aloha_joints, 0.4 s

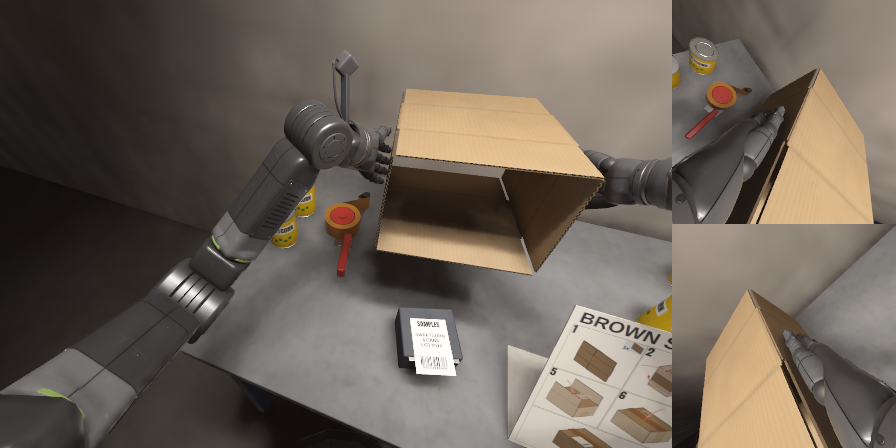R joints 60 78 -55 110 87 -41 113, 516 -288 394, 40 88 -24, 64 -46 -61, 29, tips 56 104 74, 27 144 97, 4 153 102, -18 145 97, -39 120 89. L joints 51 5 -36 98 37 -77 120, 542 -102 393, 15 -96 -24, -74 -27 61, 30, tips 56 -104 74, 27 -144 96, 4 -153 102, -18 -144 98, -40 -123 85. Torso joints 373. Base. Head 5 47. Camera 73 3 705, 68 6 -73, 9 -100 0
[0.888, 0.090, -0.627, 1.712, 0.652, -1.336, 2.086, 0.31, 0.056, -0.104, 0.074, 0.027, -0.144, 0.096, 0.004, -0.153, 0.102, -0.018, -0.144, 0.098, -0.040, -0.123, 0.085, 1.039, 1.361, -0.957, 1.923, 1.522, -0.715, 1.969, 0.31, 0.056, 0.104, 0.074, 0.027, 0.144, 0.097, 0.004, 0.153, 0.102, -0.018, 0.145, 0.097, -0.039, 0.120, 0.089, 0.373, 0.000, 0.000, 0.000, 0.089, 0.820]

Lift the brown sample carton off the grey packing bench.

[0.884, 0.085, -0.626, 1.709, 0.669, -1.318, 2.073, 0.15, 0.056, -0.104, 0.074, 0.027, -0.143, 0.097, 0.004, -0.145, 0.110, -0.017, -0.142, 0.100, -0.039, -0.123, 0.085, 1.033, 1.358, -0.956, 1.919, 1.554, -0.702, 1.940, 0.15, 0.055, 0.104, 0.074, 0.027, 0.141, 0.100, 0.005, 0.147, 0.108, -0.018, 0.144, 0.097, -0.040, 0.123, 0.085, 0.373, 0.002, 0.016, -0.011, 0.088, 0.820]
